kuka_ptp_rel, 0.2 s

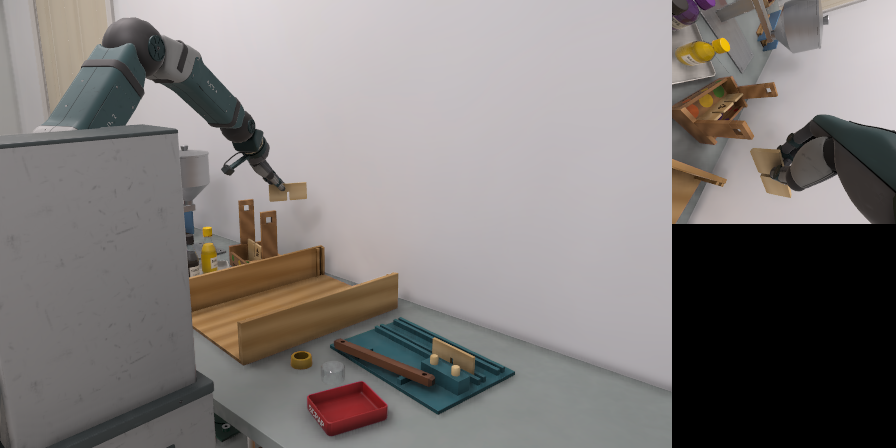R joints 66 38 84 5 -52, 336 -669 266, -27 -57 -78, 89 -45 2, 1, tips 14 38 124, 23 54 126, 7 54 125. Torso joints 642. Base. Camera -781 250 555, 68 -68 -26, -71 -70 0

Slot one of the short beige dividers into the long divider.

PTP_REL {A1 -2.95, A2 3.70, A3 -5.23, A4 1.25, A5 0.15}
GRIP(0.5)
